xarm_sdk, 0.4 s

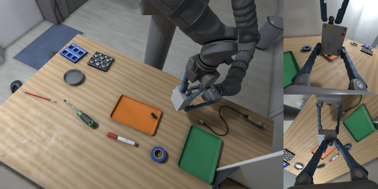R 494 -31 982, -2 1 -100, 93 38 -1, 27. L 477 -8 883, 18 -98 0, -98 -18 0, 69. Camera 791 -312 1517, -49 16 -86, 16 98 10
right.set_servo_cartesian([494.5, -31.0, 981.7, -179.4, -1.1, 112.2])
right.set_gripper_position(185)
left.set_servo_cartesian([477.0, -7.7, 882.9, -125.9, -89.7, -133.9])
left.set_gripper_position(471)

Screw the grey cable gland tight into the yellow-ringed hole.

right.set_servo_cartesian([494.8, -31.5, 986.7, -179.4, -1.1, 112.1])
right.set_gripper_position(307)
left.set_servo_cartesian([476.9, -7.8, 883.0, -120.7, -89.7, -139.0])
left.set_gripper_position(404)
